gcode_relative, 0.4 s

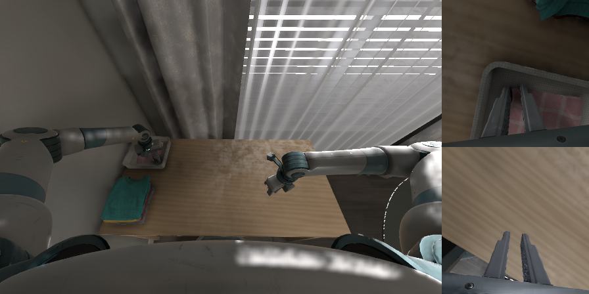R 355 -240 913, 0 0 -100, 42 -91 0, 20. L 595 402 787, -1 4 -100, -36 93 4, 18. Base. Head 0 54. Camera 128 0 1591, 58 0 -82, 0 -100 0

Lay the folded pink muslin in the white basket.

T2 G91 G1 X-2.2 Y-3.4 Z28.9 A2.5 B1.2 C-1.6 S17.7
